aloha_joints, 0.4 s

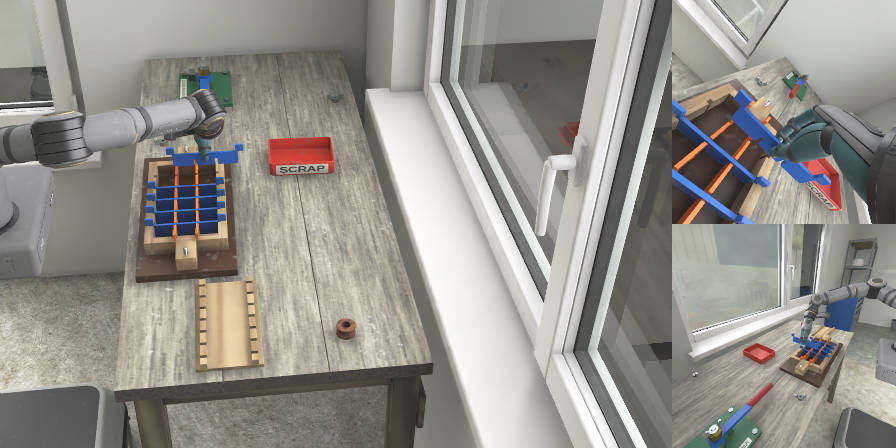R joints 39 69 74 89 -30 50 -64, 498 183 112, 0 8 -100, 0 100 8, 0, tips 12 34 105, 20 47 105, 5 46 106. Torso joints 531. Base. Camera 545 -1471 1151, 11 79 -60, 99 -14 1
[0.681, 1.206, 1.294, 1.561, -0.526, 0.875, -1.111, 0.00, 0.012, 0.034, 0.105, 0.020, 0.047, 0.105, 0.005, 0.046, 0.106, 0.531, 0.000, 0.000, 0.000]

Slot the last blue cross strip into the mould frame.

[0.705, 1.164, 1.267, 1.754, -0.545, 0.736, -1.050, 0.00, 0.013, 0.050, 0.099, 0.018, 0.040, 0.103, 0.004, 0.037, 0.102, 0.531, 0.000, 0.000, 0.000]
